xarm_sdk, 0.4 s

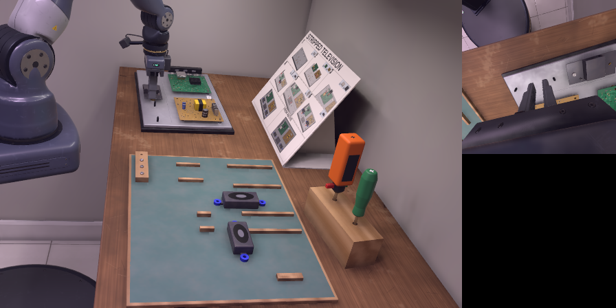R 434 141 80, 0 1 -100, 32 95 1, 17. Base. Camera -112 -1053 635, 51 71 -48, 85 -51 14
arm.set_servo_cartesian([434.3, 140.9, 79.7, 179.5, 0.0, 161.1])
arm.set_gripper_position(129)
base.move(0.0, 0.0, 0.0)

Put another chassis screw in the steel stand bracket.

arm.set_servo_cartesian([386.7, 50.1, 78.9, 179.8, -0.1, 161.1])
